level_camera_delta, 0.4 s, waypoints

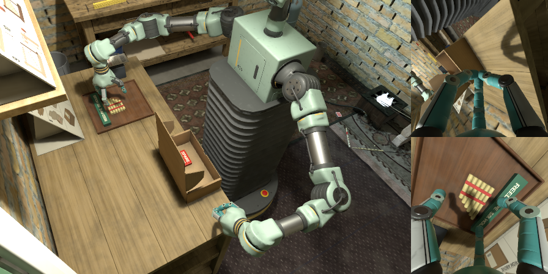R -369 978 956, 0 100 0, -84 0 -54, 93, tips 0 -74 147, 39 22 147, -39 22 147. L 120 967 417, -33 71 62, 33 71 -62, 0, tips 0 6 146, 7 -6 147, -7 -6 147. Base. Camera 1860, 6 79 61, 100 -7 0

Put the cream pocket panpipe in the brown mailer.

R503553499500506500504t500495499i500500500m500500500 L500500500500500500501t500496499i496503498m506502497 B500500500
